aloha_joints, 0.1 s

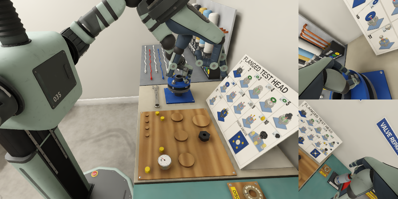R joints 149 21 64 95 71 -20 -18, 508 -105 427, -1 0 -100, 100 1 -1, 61, tips 13 -11 103, 13 89 104, 5 37 62, -9 34 56. L joints 129 21 -1 99 27 8 20, 539 410 114, 0 0 -100, -70 -71 0, 4, tips 20 -28 104, 13 -51 105, 5 -37 54, -9 -35 48. Torso joints 738. Base. Camera 464 -390 573, -14 79 -59, 99 13 -6
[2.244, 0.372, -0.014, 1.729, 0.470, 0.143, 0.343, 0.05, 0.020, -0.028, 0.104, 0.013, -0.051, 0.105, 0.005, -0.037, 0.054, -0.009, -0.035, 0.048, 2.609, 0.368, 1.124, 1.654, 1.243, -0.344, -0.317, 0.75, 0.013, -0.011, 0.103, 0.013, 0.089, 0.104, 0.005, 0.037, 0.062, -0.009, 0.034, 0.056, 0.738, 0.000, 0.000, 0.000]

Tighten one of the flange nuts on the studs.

[2.234, 0.357, 0.001, 1.716, 0.503, 0.123, 0.389, 0.00, 0.018, -0.046, 0.097, 0.016, -0.033, 0.097, 0.005, -0.037, 0.053, -0.008, -0.035, 0.047, 2.609, 0.369, 1.123, 1.654, 1.243, -0.344, -0.318, 0.75, 0.013, -0.011, 0.103, 0.013, 0.088, 0.104, 0.005, 0.037, 0.062, -0.008, 0.034, 0.056, 0.738, 0.000, 0.000, 0.000]
